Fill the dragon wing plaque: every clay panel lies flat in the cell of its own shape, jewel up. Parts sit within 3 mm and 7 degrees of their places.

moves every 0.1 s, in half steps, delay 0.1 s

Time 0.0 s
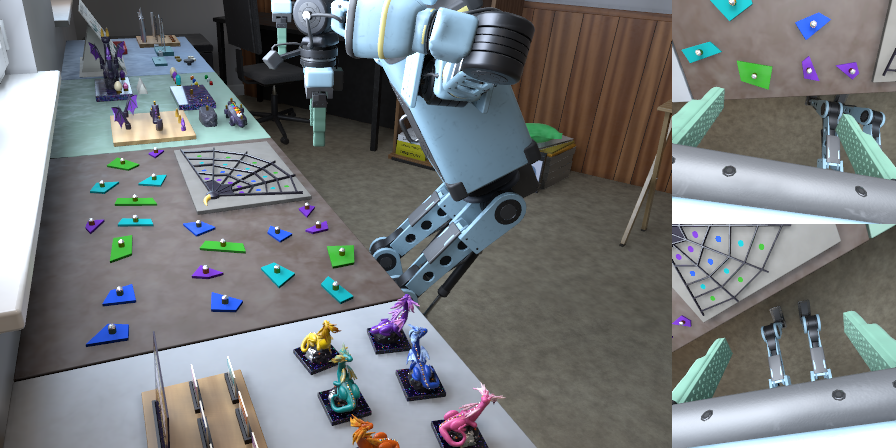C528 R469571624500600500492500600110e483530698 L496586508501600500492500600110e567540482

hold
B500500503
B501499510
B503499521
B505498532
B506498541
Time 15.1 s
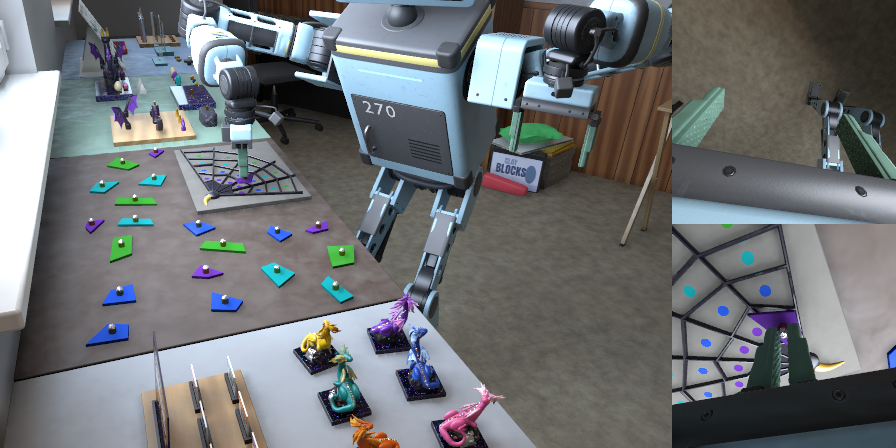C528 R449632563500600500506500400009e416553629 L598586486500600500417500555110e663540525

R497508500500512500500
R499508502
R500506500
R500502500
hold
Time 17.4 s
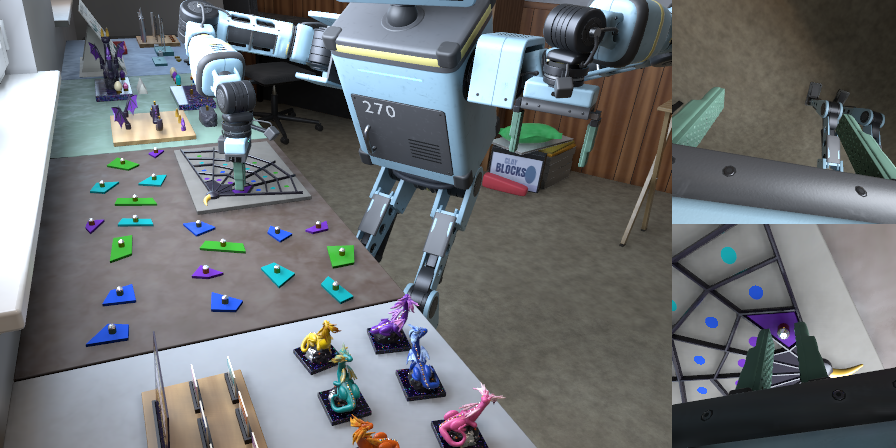C528 R447639563500600500500500400022e416556628 L598586486500600500417500555110e663540525

R500454497
R496454489
R491468478500500500518
R483484457
R475494438
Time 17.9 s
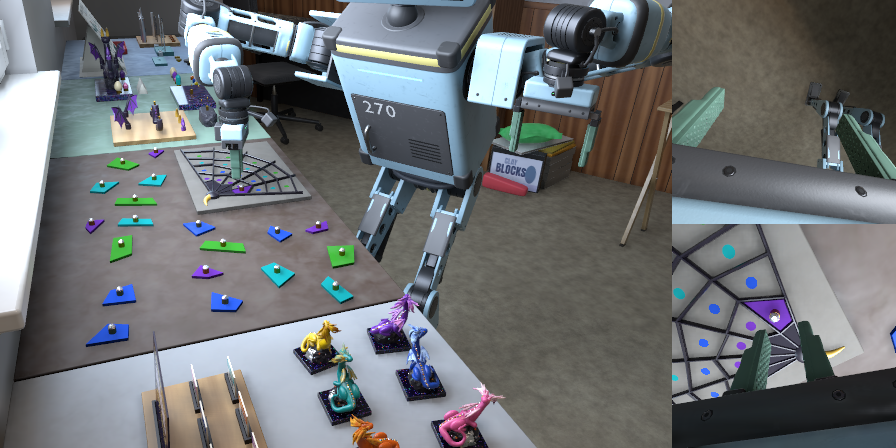C528 R445630558500600500500500400040e417553626 L598586486500600500417500555110e663540525

R466500419e516498437
R462502405e522500426
R461504400
R461506400
R464508412
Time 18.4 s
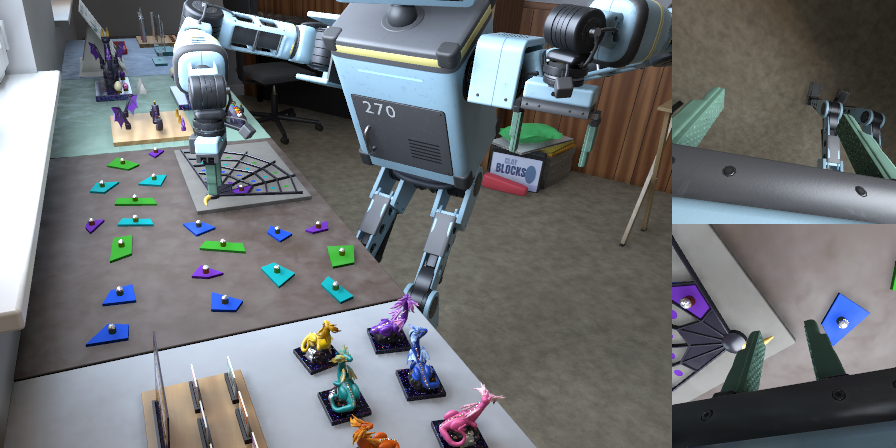C528 R435630533500600501500501400040e423555606 L598586486500600500417500555110e663540525

R471508430
R479510451
R487508470
R493506487
hold
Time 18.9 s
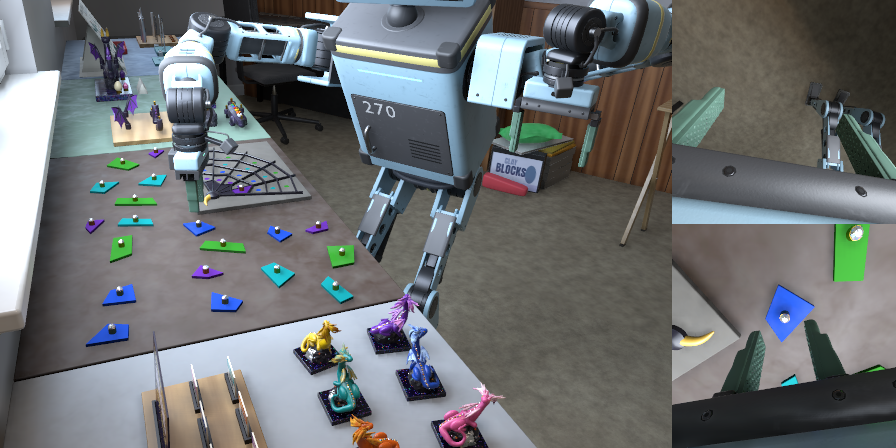C528 R431632521501600500500500400040e428560596 L598586486500600500417500555110e663540525

R500500500
hold
R500504500
R499522502
R498542503
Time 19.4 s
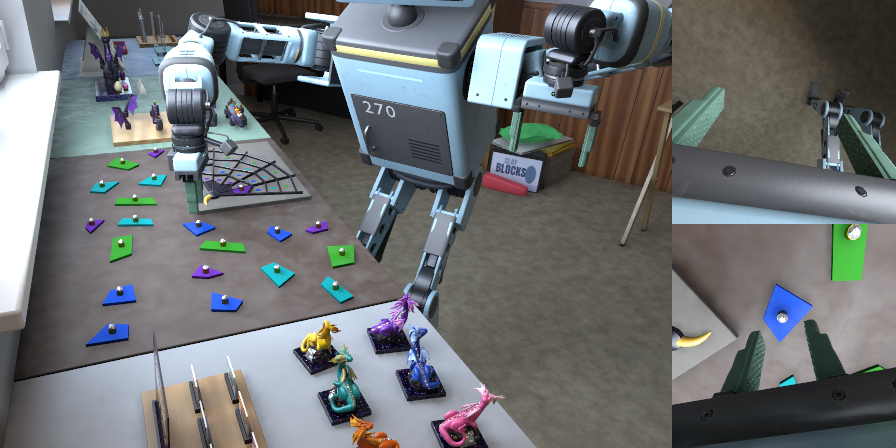C528 R431634521500600500500500400040e428561596 L598586486500600500417500555110e663540525

R499542502
R500530500500500500460
R500518500
hold
hold
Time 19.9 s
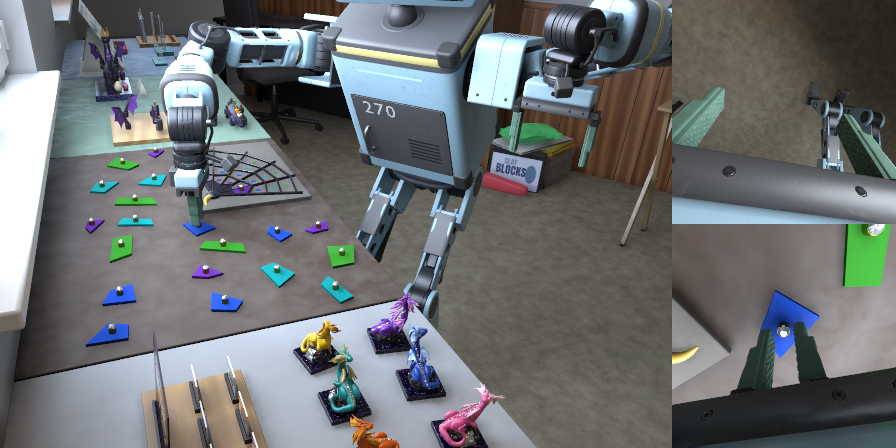C528 R430642521500600500500500400013e428564595 L598586486500600500417500555110e663540525

hold
hold
R500508500
hold
hold
R500500500
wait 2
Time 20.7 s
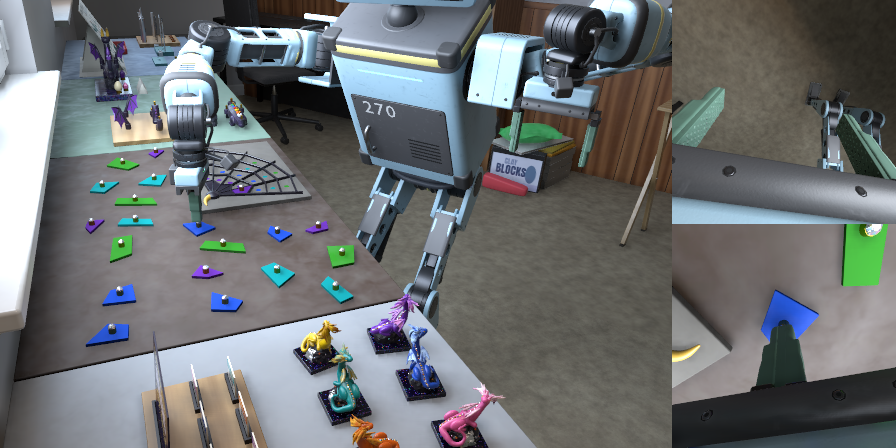C528 R430641521500600500500500400000e428564595 L598586486500600500417500555110e663540525

hold
R500500500500500500540
hold
hold
hold
hold
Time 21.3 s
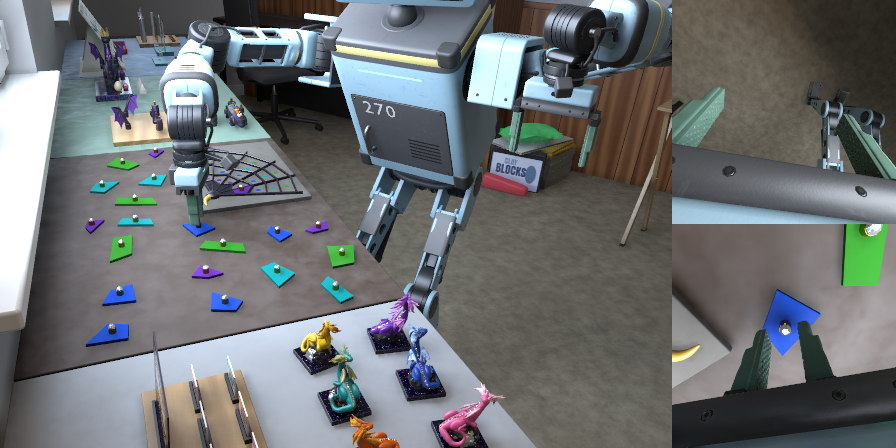C528 R430641521500600500500500400040e428564595 L598586486500600500417500555110e663540525

hold
R500496500
R500482500
R500468500
R500460500
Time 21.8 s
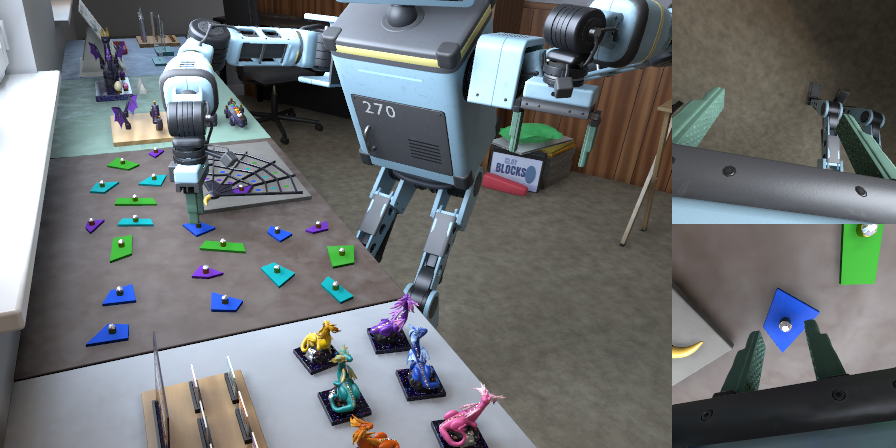C528 R430637521500600500500500400040e428562596 L598586486500600500417500555110e663540525

R500464500
R500480500
hold
hold
R500524500
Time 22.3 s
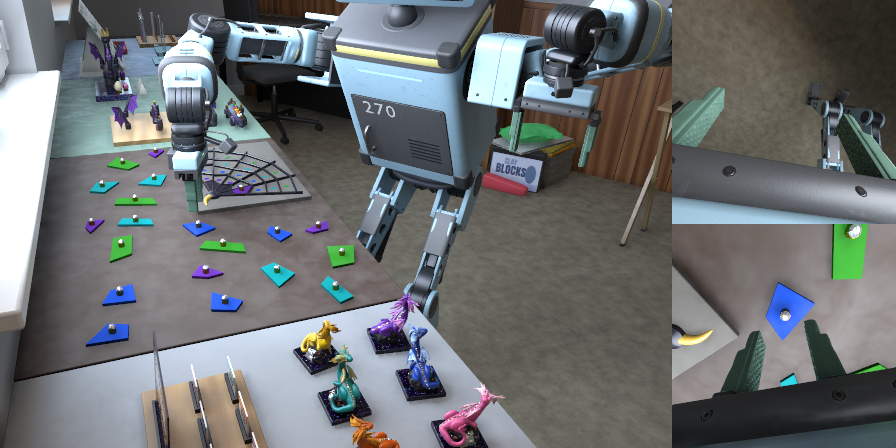C528 R430632521500600500500500400040e428560596 L598586486500600500417500555110e663540525

R500546497
R500548497
R500534497499500502460
R501520498
hold
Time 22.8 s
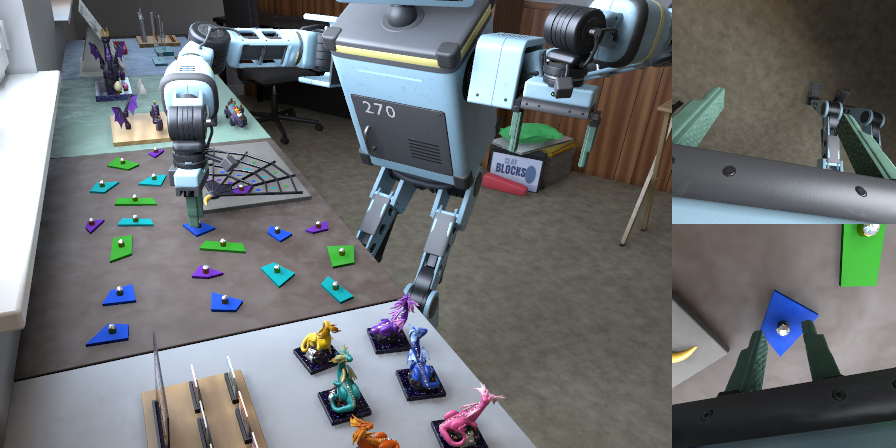C528 R430642521500600500500500400020e428565595 L598586486500600500417500555110e663540525

hold
hold
hold
hold
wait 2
R500478500
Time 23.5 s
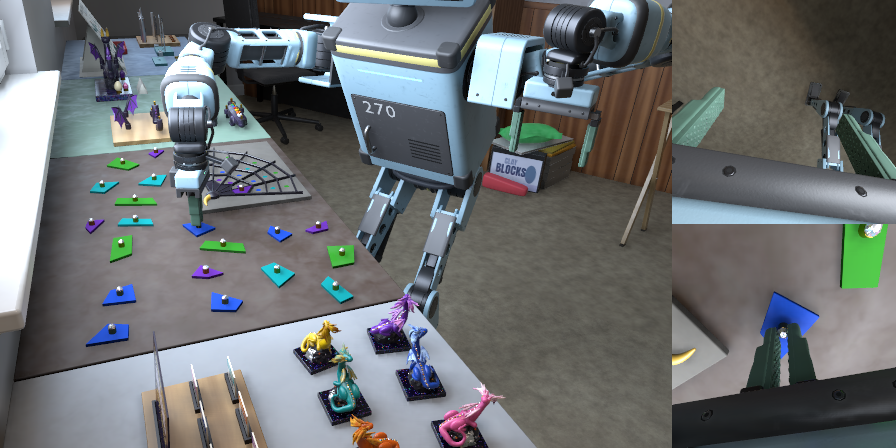C528 R430642521500600500500500400009e428565595 L598586486500600500417500555110e663540525

R500456503500498500500
R498444509500492500500
R497450520501482498500
R495468536501464498500
R491488554500446500500
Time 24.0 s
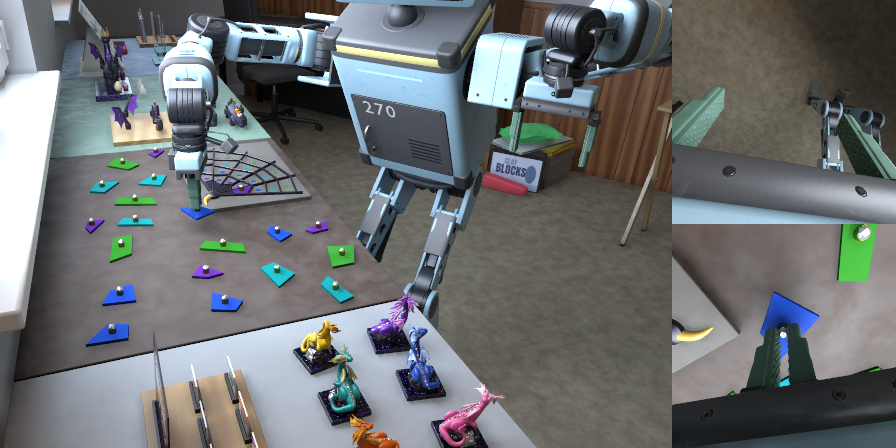C528 R430631524500600500511500401009e425559600 L598586486500600500417500555110e663540525

R488496571500430500500e470486565
R488498581501420498500
R489500587501414498500
R488500589500412500500
R488500589500412500500
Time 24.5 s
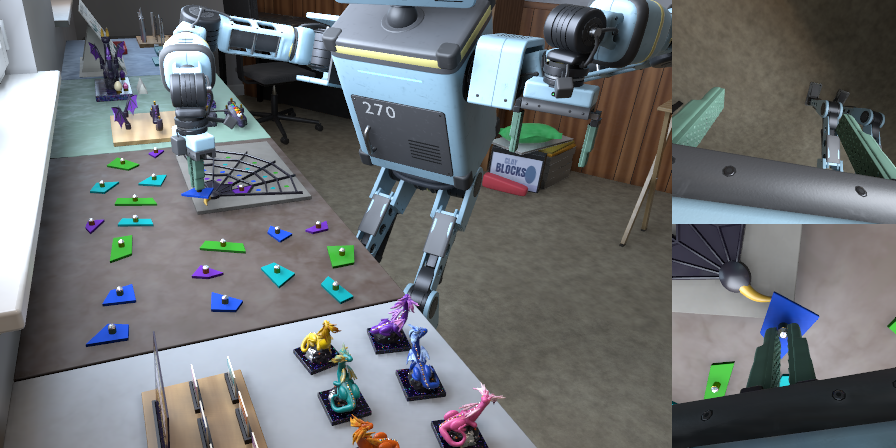C528 R427630545500600500574500433009e417558622 L598586486500600500417500555110e663541525

R488500589501412498500
R488500589501412498500e490508586
R488500589501412498500e495510589
R489500587500412500500e500516593
R487500586500412500500e505518592
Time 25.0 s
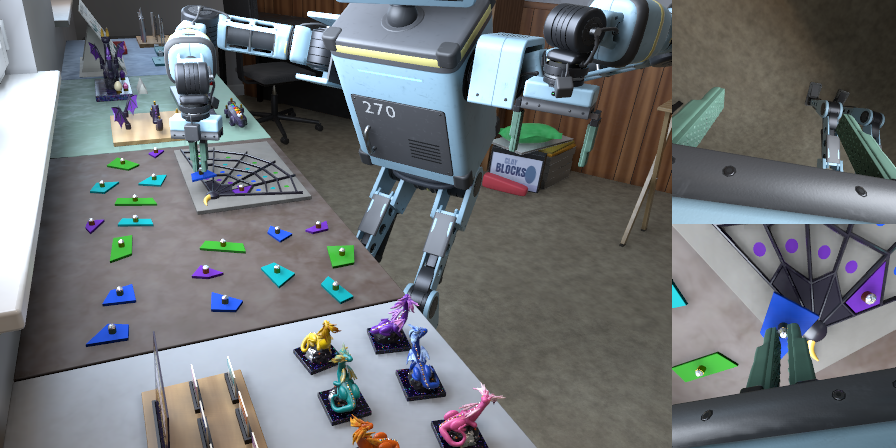C528 R423630570500600500599500510009e414562648 L598586486500600500417500555110e663540525

R486502587500412500500e512520590
R488504584501416498500
R490506576501426498500
R491506558500438500500
R494508541500456500500
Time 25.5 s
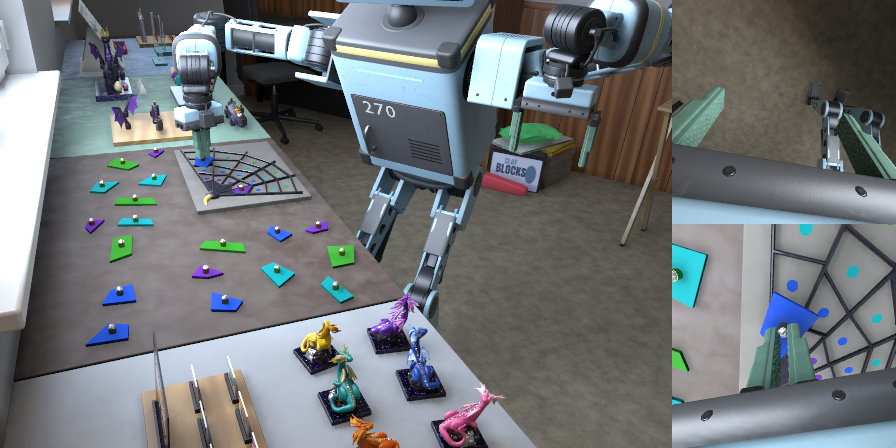C528 R420631592500600500565500576009e419569670 L598586486500600500417500555110e663540525

R496508525500474500500
R499510512500488500500
R499510502
R500506500
R500502500
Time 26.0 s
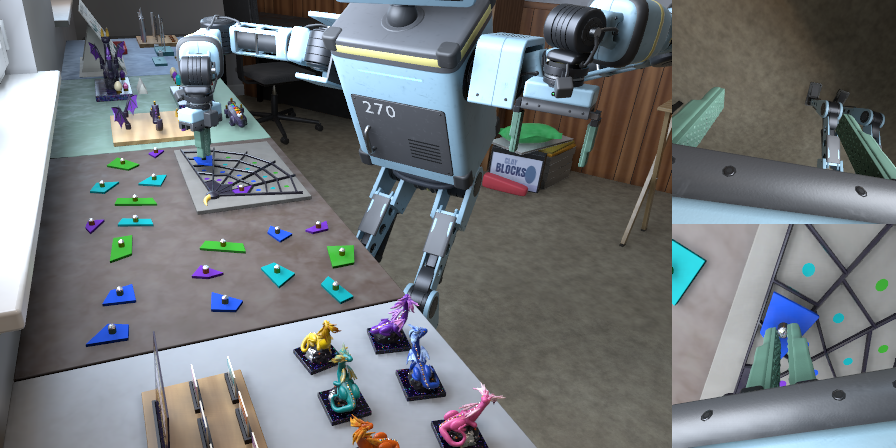C528 R419633597500600500550500586009e420570674 L598586486500600500417500555110e663540525

hold
hold
R498510499
R497520500500502500500
R497522500
R499520502
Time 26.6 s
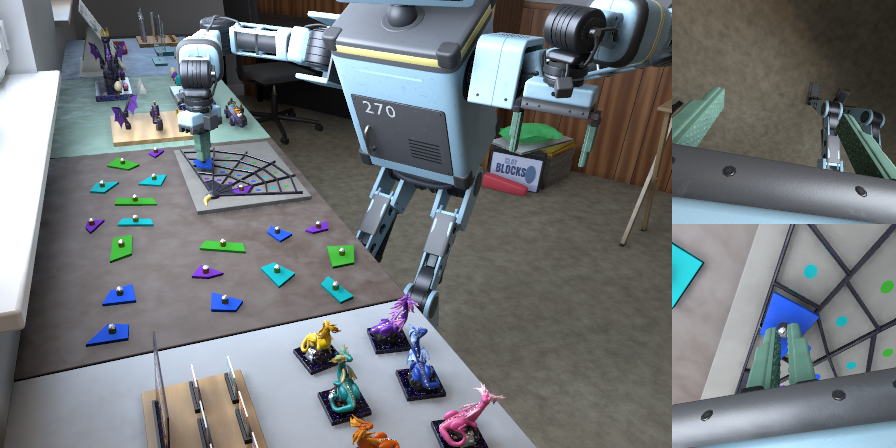C528 R419636597500600500551500586009e420571673 L598586486500600500417500555110e663540525

R500516500
R500510500
hold
hold
R500502500500500500513
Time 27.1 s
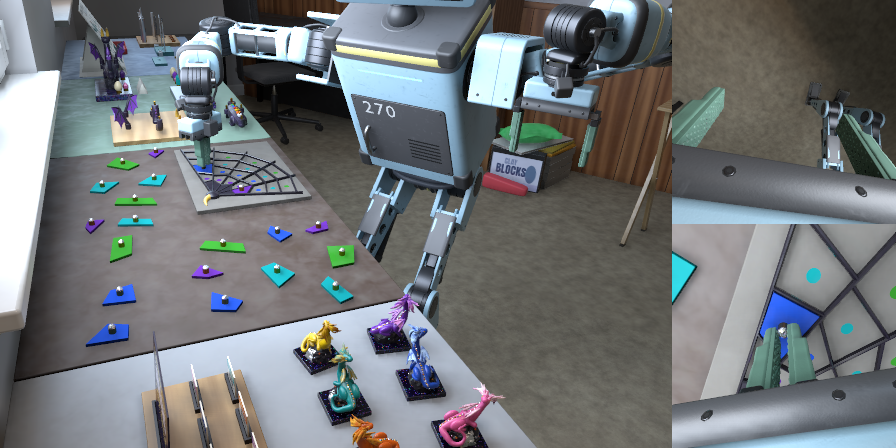C528 R418639597500600500551500586009e420571673 L598586486500600500417500555110e663540525

hold
hold
R500500500
hold
hold
R500476500
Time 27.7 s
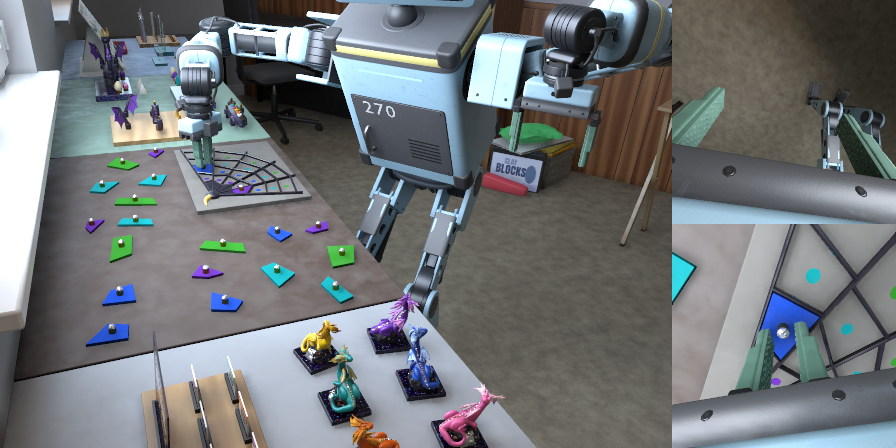C528 R419639597500600500551500586022e420571673 L598586486500600500417500555110e663540525

R498456499
R491456496
R480466490500500500518
R460482480
R442496473
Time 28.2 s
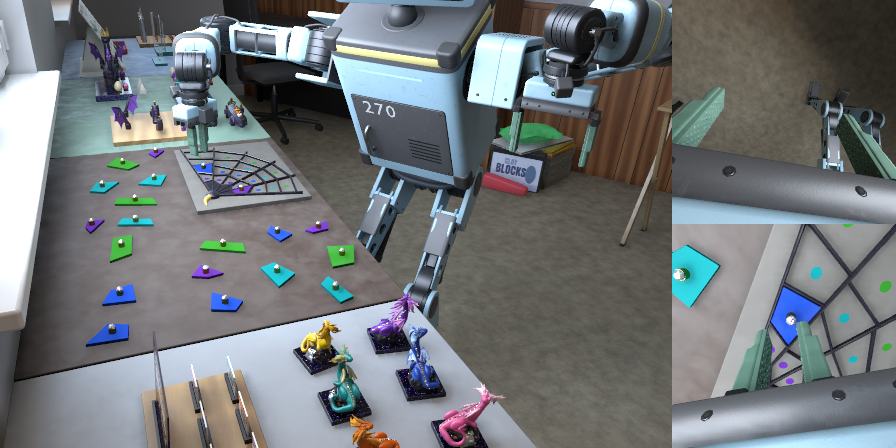C528 R414630595500600500551500586040e419569671 L598586486500600500417500555110e663540525

R424504464e485480453 Le502500501
R415506460502500501500e484476442
R419506461
R433510469
R453510479
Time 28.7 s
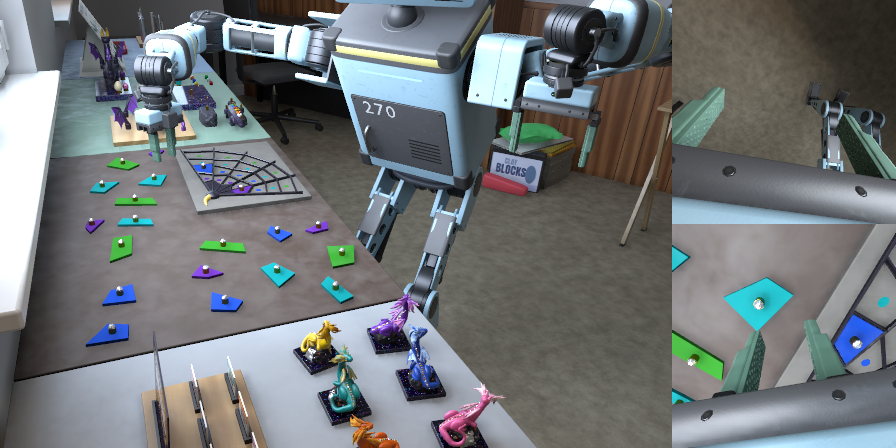C528 R395631586500600501551499586040e416565660 L598586486500600500417500555110e663540525

R474508488
R489504494
hold
hold
hold
R500524503
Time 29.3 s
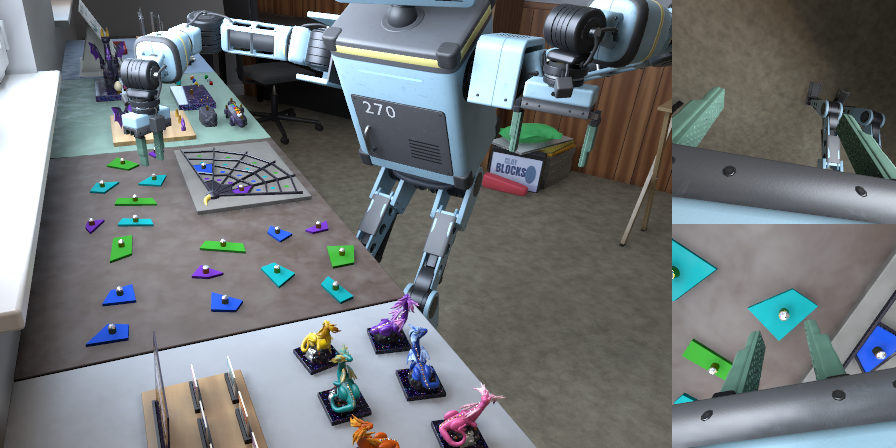C528 R390632583500600500551500586040e415565655 L598586486500600500417500555110e663540525

R500546503
R500546503
R500532500500500500460
R500518500
hold
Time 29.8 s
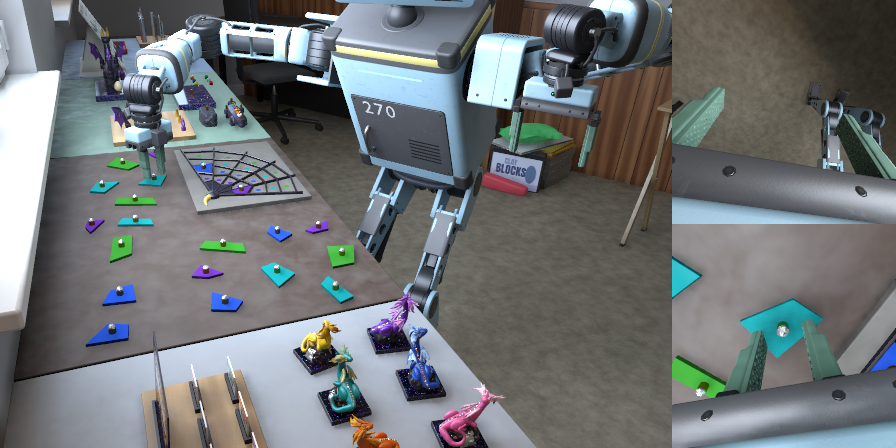C528 R390642584500600500551500586022e414568654 L598586486500600500417500555110e663540525

hold
hold
hold
hold
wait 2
R500478500
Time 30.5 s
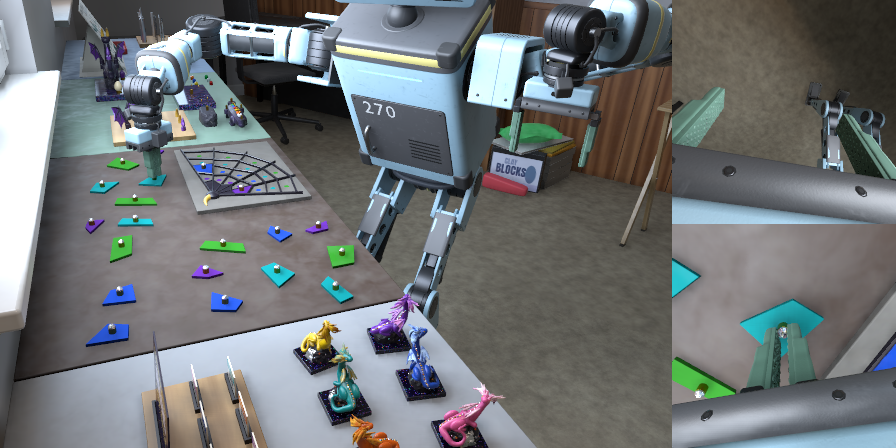C528 R390642584500600500551500586009e414568654 L598586486500600500417500555110e663540525

R502456501500498500500
R506446505500492500500
R517450511500484500500e505486519
R533468520500468500500e508488532
R548486529500450500500e510500540
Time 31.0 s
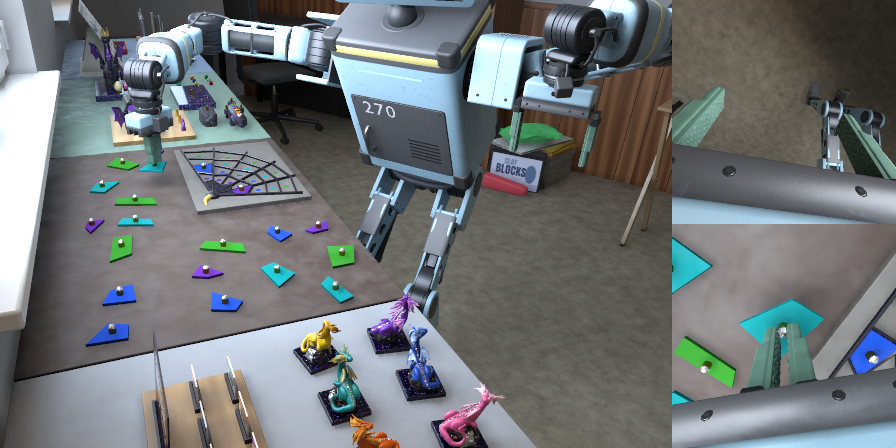C528 R393630586500600500543500590009e416565659 L598586486500600500417500555110e663540525

R562496537500434500500
R573498543500426497500
R579500548500420497500
R579502548500418500500
R578502547500420500500
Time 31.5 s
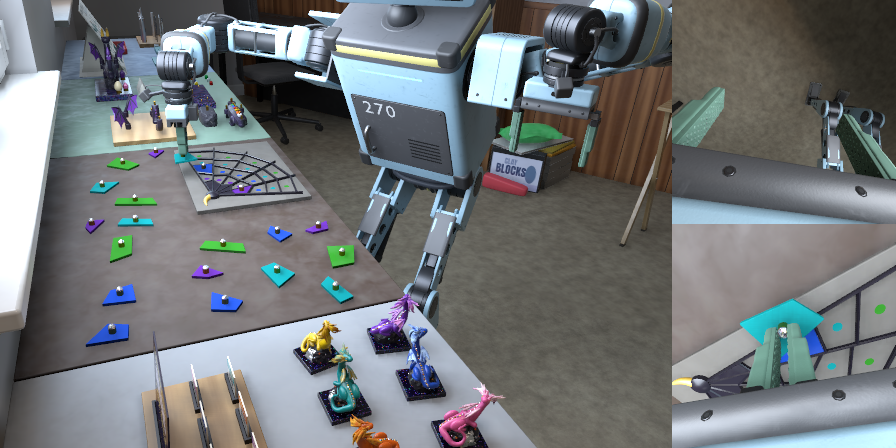C528 R411630597500600500477500597009e420570675 L598586486500600500417500555110e663540525

R576504546501422498500
R568506539501430498500
R554506531501444498500
R537508524501462498500
R522508514498476499500
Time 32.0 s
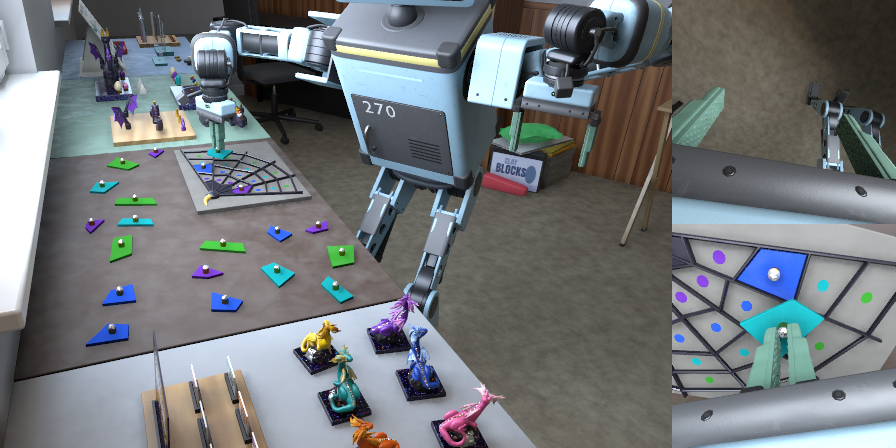C528 R429631608500600500423500564009e425575685 L598586486500600500417500555110e663540525

R509508504498488499500
R503510500
hold
R500502500
hold
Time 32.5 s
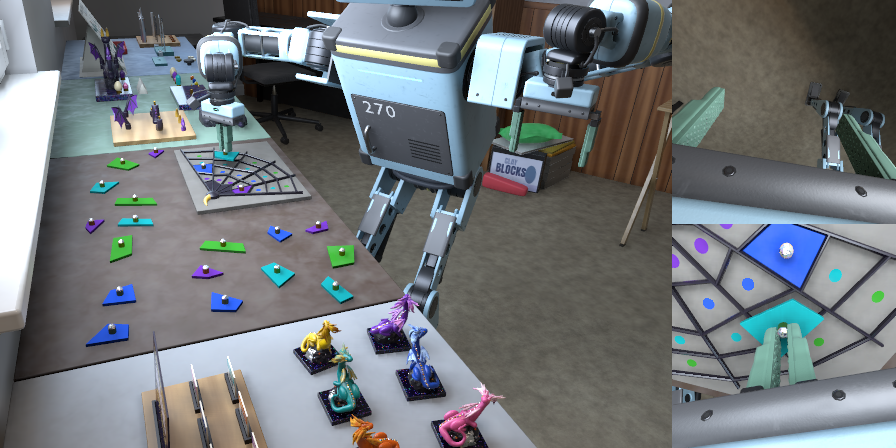C528 R431633609500600500418500558009e426575686 L598586486500600500417500555110e663540525

hold
R498510503500502500500
R496520505
R498522503500502500500
R499520502
R500516500
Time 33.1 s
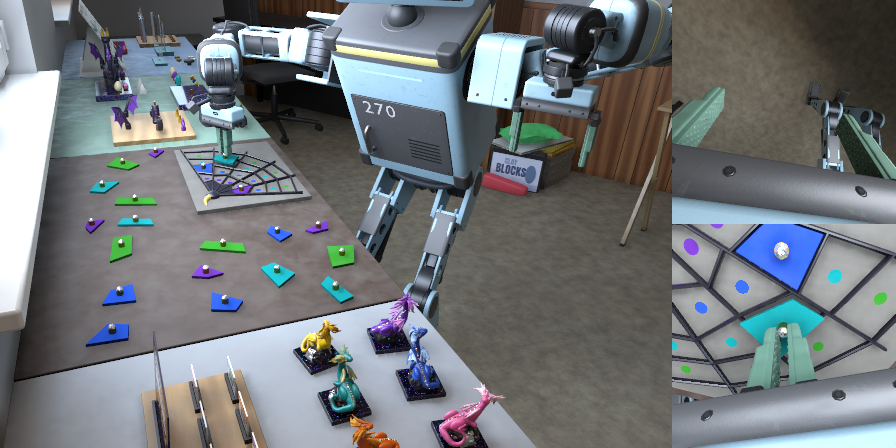C528 R431637610500600500419500559009e426575686 L598586486500600500417500555110e663540525

R498510499
R499510502
hold
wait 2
R498500499500500500500
hold
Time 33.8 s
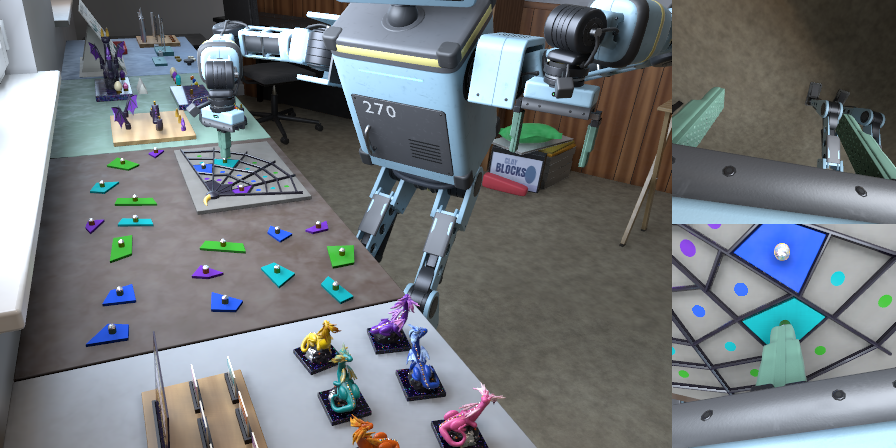C528 R431638609500600499419500559000e426575686 L598586486500600500417500555110e663540525

hold
hold
hold
R500502500500500500522
hold
hold
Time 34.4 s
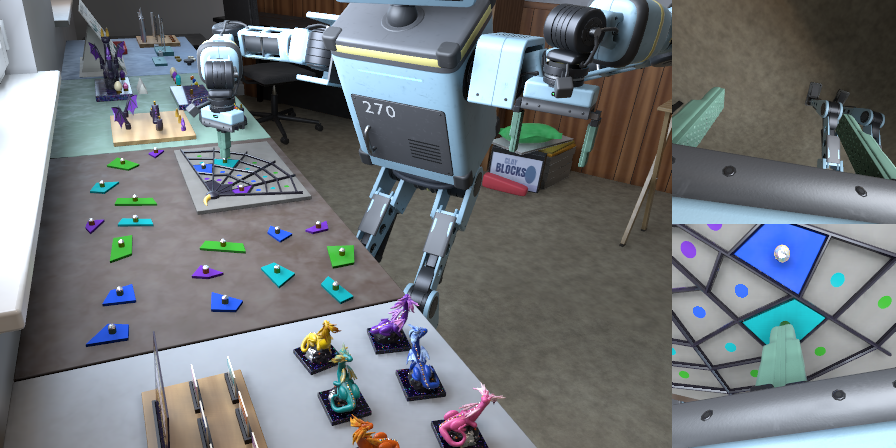C528 R431638609500600499419500559013e426575686 L598586486500600500417500555110e663540525

R499502502
hold
hold
hold
hold
R500476500
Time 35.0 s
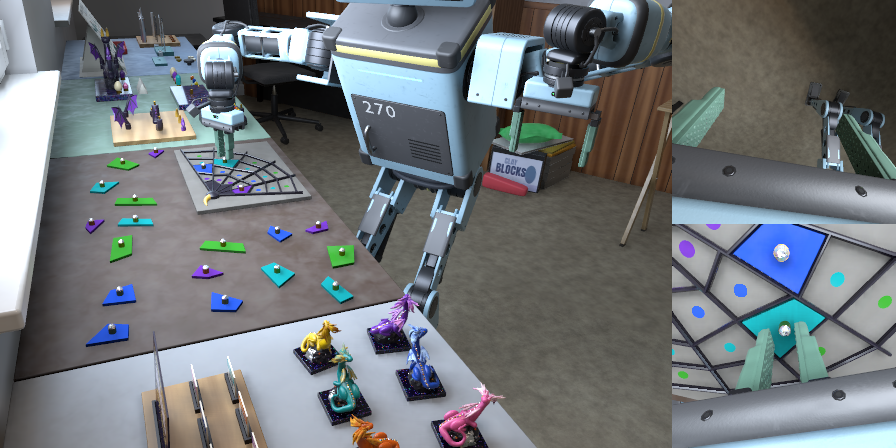C528 R430638609500600499419500559022e426575686 L598586486500600500417500555110e663540525

R497456500
R488460506500504500500
R473474512500508500518
R446488521500514500500
R422498533500522500500
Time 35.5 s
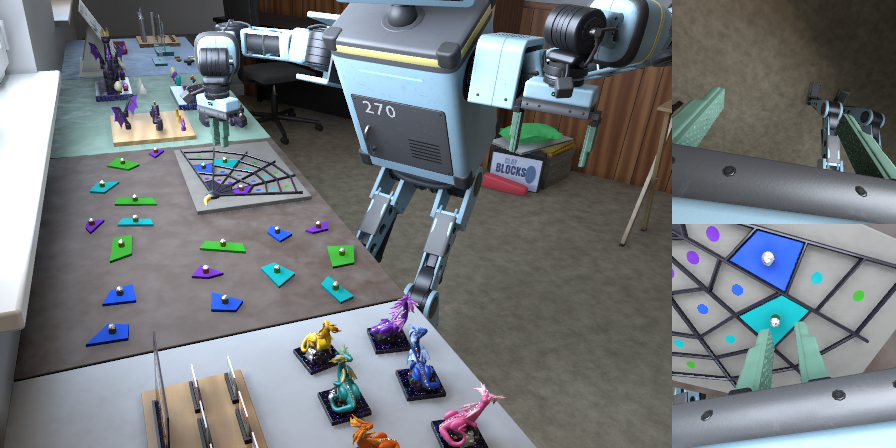C528 R424630612500600499423500564036e428576689 L598586486500600500417500555110e663540525

R398500545503530500500
R381500550502534501500e513510515
R374502552500534500500e507510508
R375504555500534500500e500502500
R390508549502530501500e493498490
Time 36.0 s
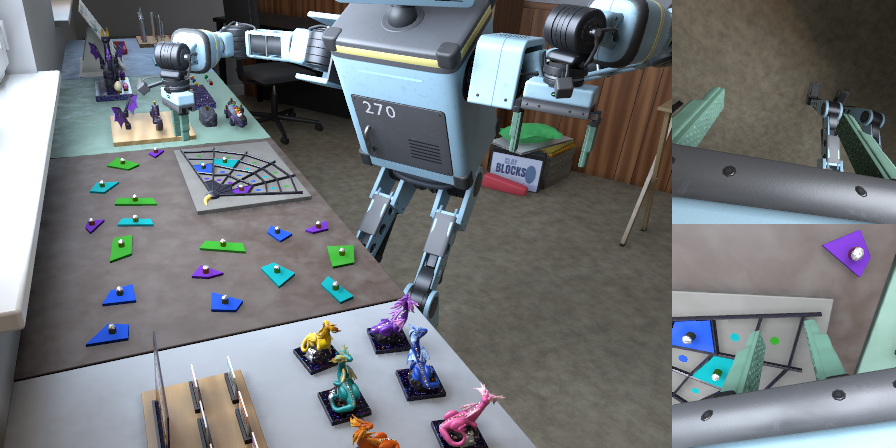C528 R393630626501600499446501584040e431577693 L598586486500600500417500555110e663540525

R408510538503526502500
R436510524500518503500
R463510515500510503500
R484506508
R494502501
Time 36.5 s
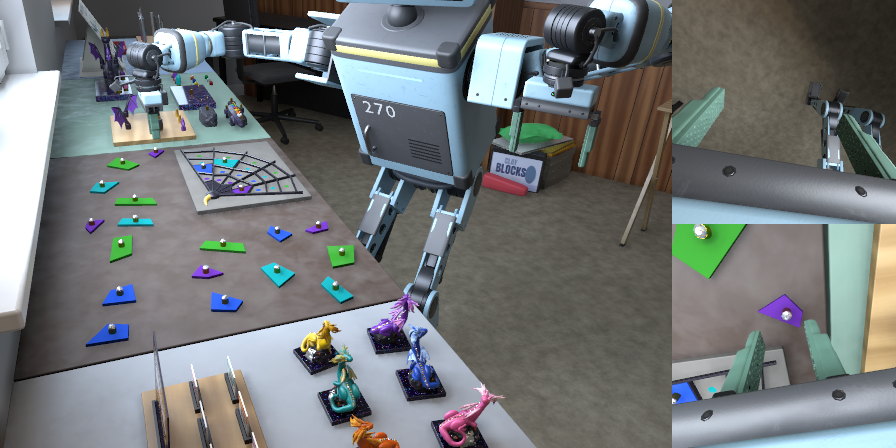C528 R378632633501600500459500591040e429576690 L598586486500600500417500555110e663540525

hold
hold
R502524501
R502546504
R502546504
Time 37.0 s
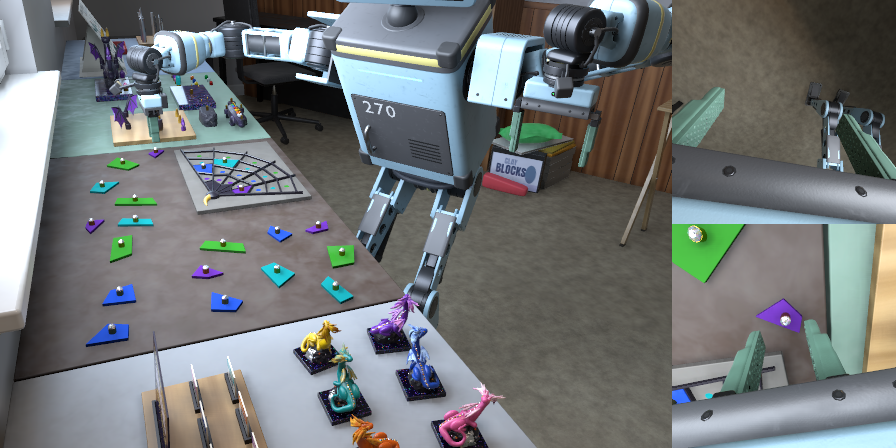C528 R378637633500600500459500591040e429576690 L598586486500600500417500555110e663540525

R500534503500502500460
R500518500
hold
R500502500
hold
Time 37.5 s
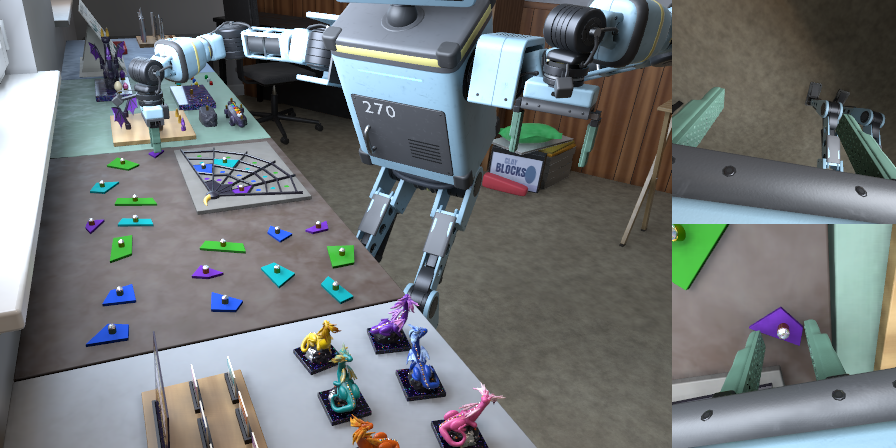C528 R378642633500600500460500592040e429576689 L598586486500600500417500555110e663540525

hold
hold
hold
hold
R500476500
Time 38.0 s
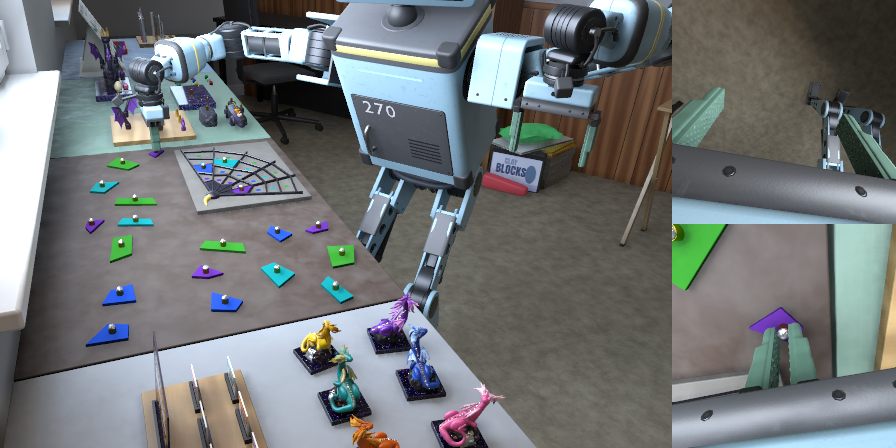C528 R378642633500600500460500592011e429576689 L598586486500600500417500555110e663540525

R501452498
R508446493500508500500
R514450488500520500500
R525468477500538500500
R537486465500554500500
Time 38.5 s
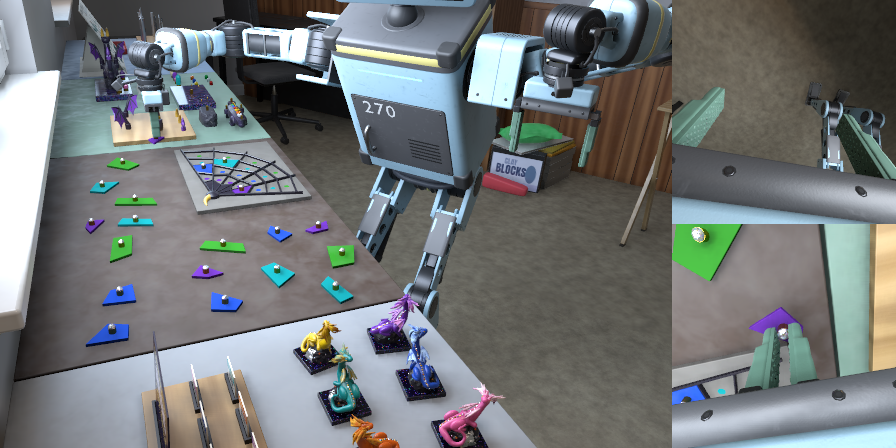C528 R381630630500600500475500597011e429576690 L598586486500600500417500555110e663540525

R548496456500568497500
R555500451500578497500
R557500448500582500500
R557500448500584500500
R559500449498586499500
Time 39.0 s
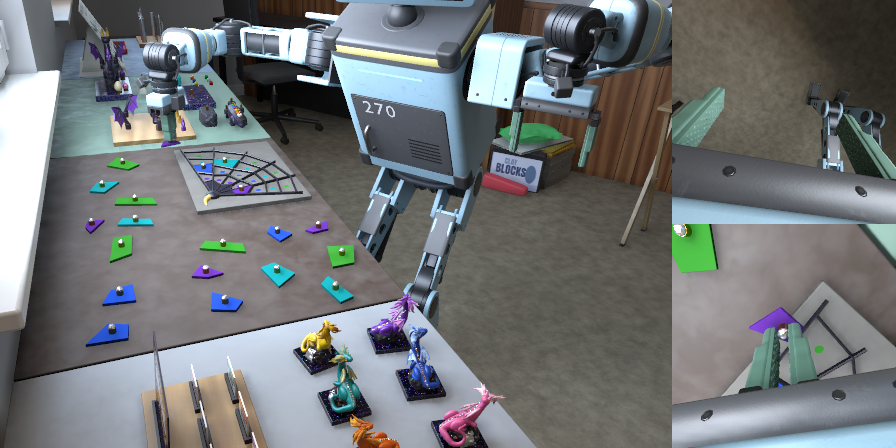C528 R394630618499600500538500593011e428575688 L598586486500600500417500555110e663540525

R559500449498586499500
R556500450501584498500
R557500448501584498500
R557500448500586500500
R557500448500586500500e480486460 Le498500499
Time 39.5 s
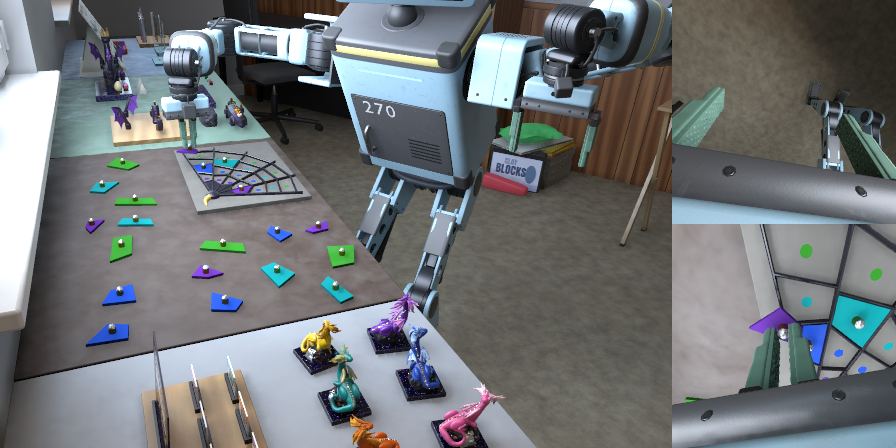C528 R411630603499600500596500529011e422572679 L598586486500600500417500555110e663540525

R556500450500584500500e478482453
R556498450500584500500e479482449
R559500449501586498500e483484447
R557502448500586500500e482482441
R557504448500586500500e484480435
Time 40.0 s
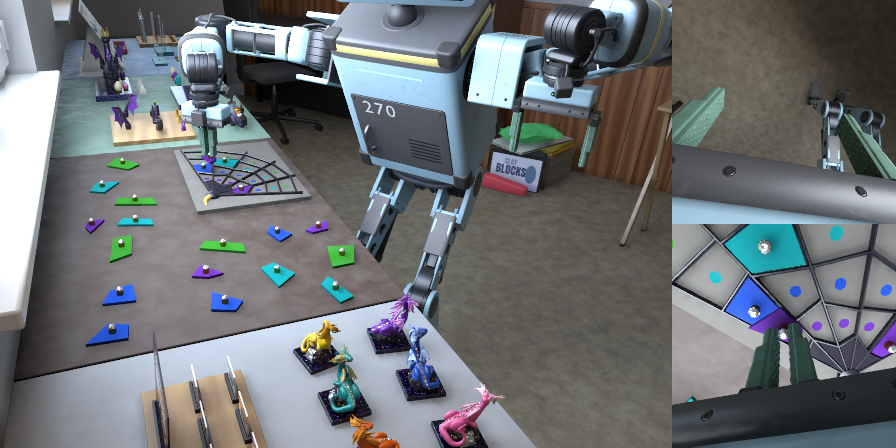C528 R427630588499600500587501451011e416567664 L598586486500600500417500555110e663540525

R554506453500580500500
R546508460500570500500
R533508470500552500500
R522508481498532499500
R510508490498516499500
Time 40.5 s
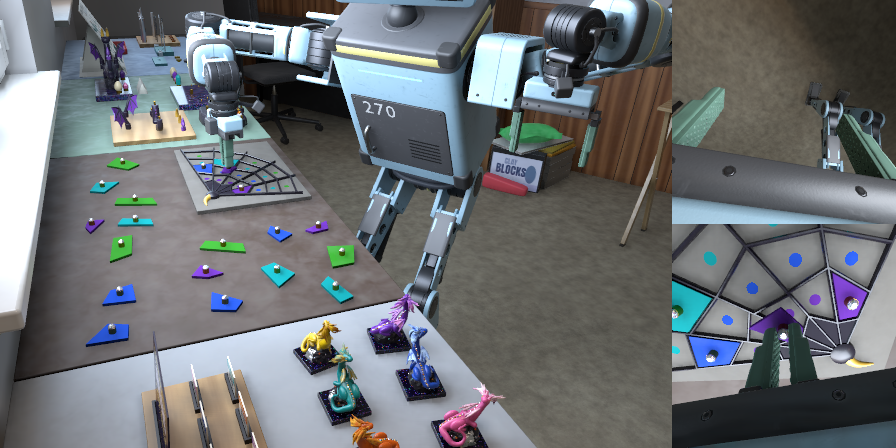C528 R438632578500600500548500412011e414565650 L598586486500600500417500555110e663540525

R502510497
R500508500
hold
hold
R497510500500502500500
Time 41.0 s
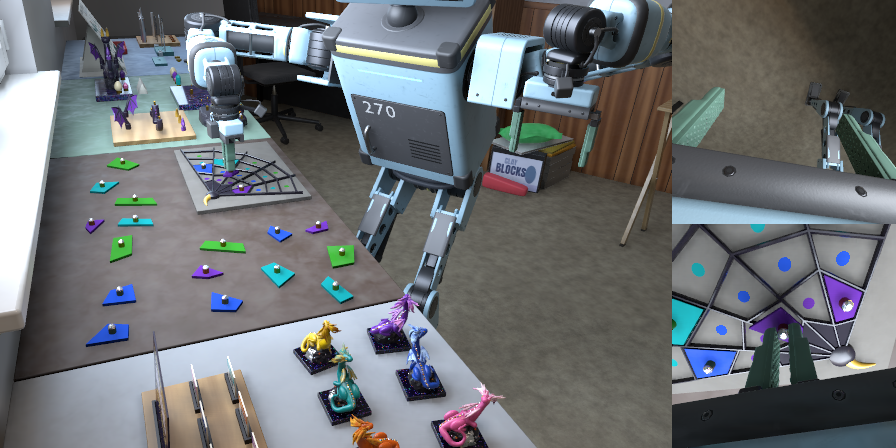C528 R439633578500600500546500411011e414566650 L598586486500600500417500555110e663540525

R496520499
R496524499
R497520500
R500514500
R500510500
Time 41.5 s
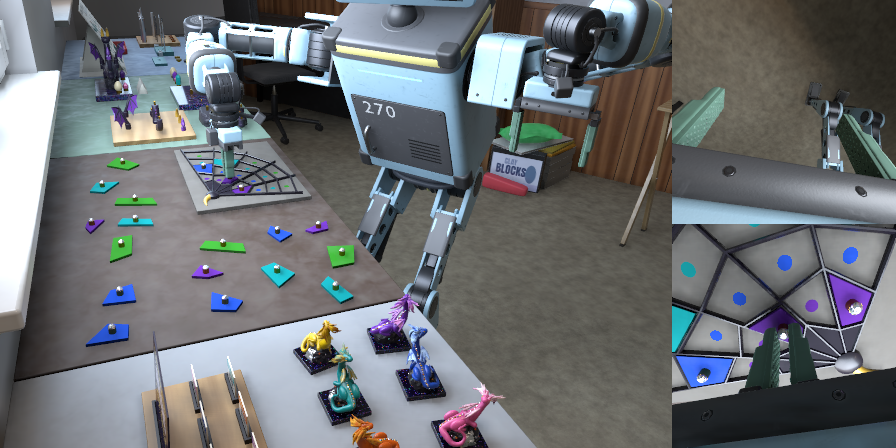C528 R438639578500600500545500411011e414568649 L598586486500600500417500555110e663540525

R500506500
hold
hold
R500500500500500500511
hold
hold
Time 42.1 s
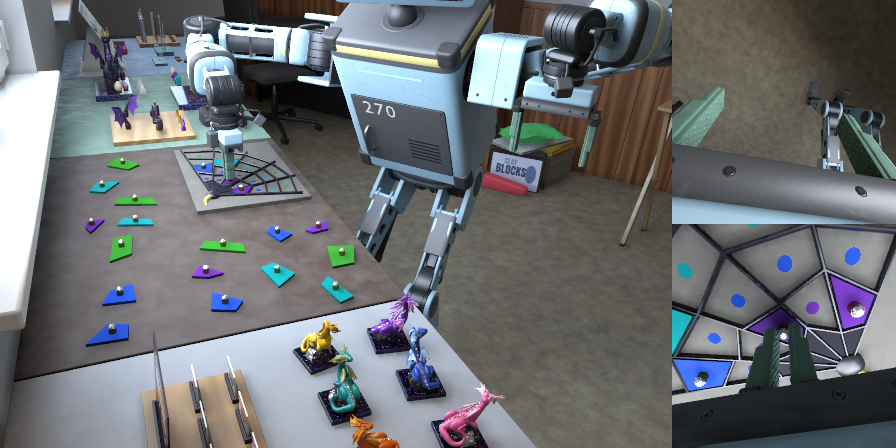C528 R438639578500600500545500411021e414568649 L598586486500600500417500555110e663540525

hold
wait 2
R500478500
R498456499e500480503
R493454490500492500500
R483466477500482500518
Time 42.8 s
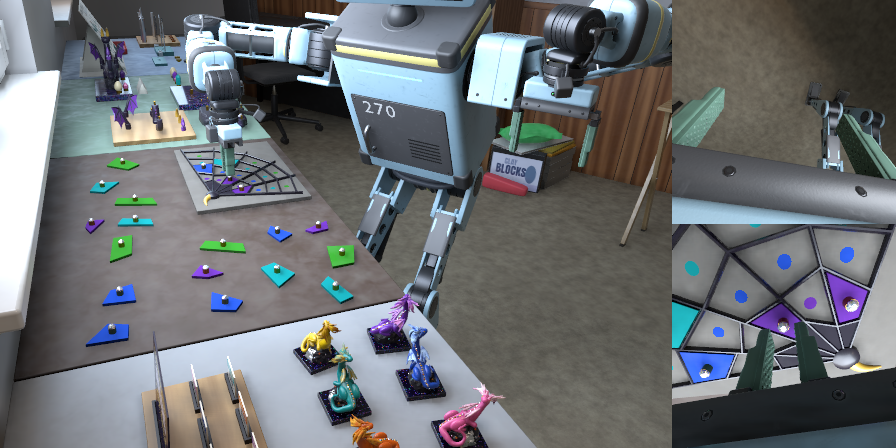C528 R438633577500600500546500411022e414565649 L598586486500600500417500555110e663540525

R466484459500466500500
R449494438500448500500
R438500423500434500500
R428500413499424502500e503494424
R425500407499420502500e508494418
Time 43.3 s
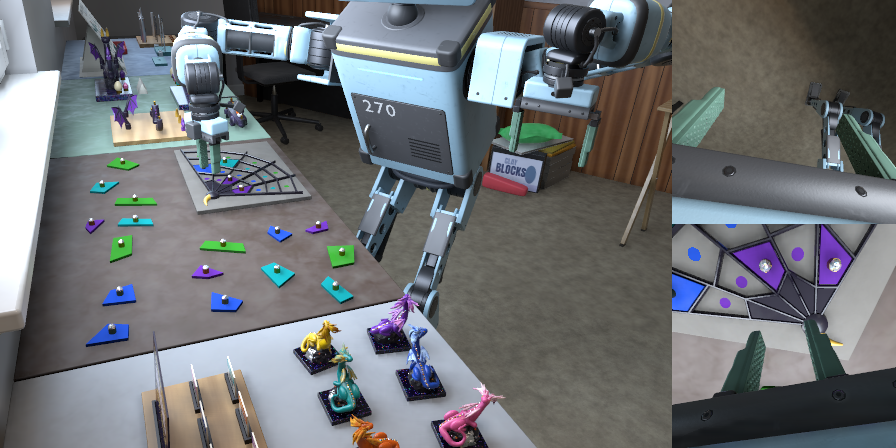C528 R425630562500600500580500440040e414563635 L598586486500600500417500555110e663540525

R425500407499420502500e513500417
R427502411499422502500
R428500413499424502500
R432504418499430502500
R442508428499438502500
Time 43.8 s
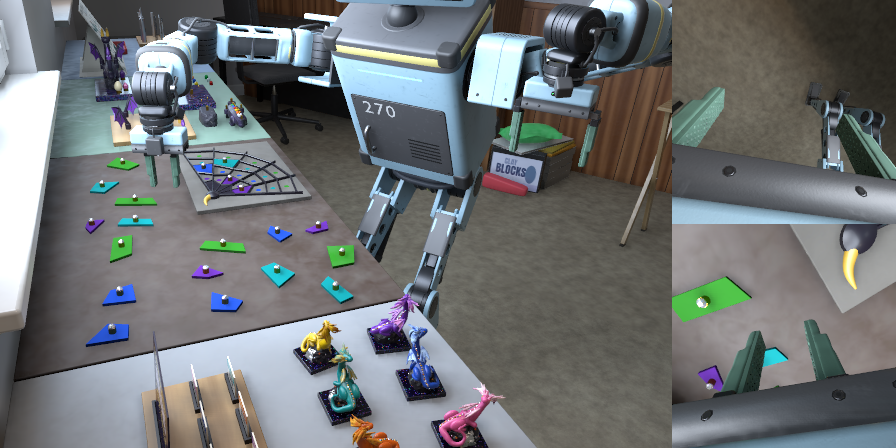C528 R405630537501600500599499510040e420566610 L598586486500600500417500555110e663540525

R452510441499448502500
R466510459499464504500
R478510476499478504500
R489506489499490502500
hold
